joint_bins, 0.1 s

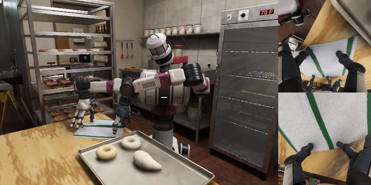R joints 141 101 74 131 -82 -104 49, 384 -443 920, 1 4 -100, 95 -30 0, 64, tips 0 -41 145, 23 102 129, 0 41 146, -23 101 131. L joints 133 -15 77 84 119 61 77, 440 -240 920, -5 -24 -97, 97 -23 1, 65, tips 0 41 145, 23 -98 133, 0 -41 146, -23 -102 129. Torso joints 112. Camera 1336 -10 1350, -96 -13 -24, -13 99 0

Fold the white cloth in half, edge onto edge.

128 127 128 127 129 128 126 170 128 133 129 128 128 128 128 123 129 128 128 128 128 128 128 128 128 128 129 154 128 123 129 128 128 128 128 133 129 128 128 128 128
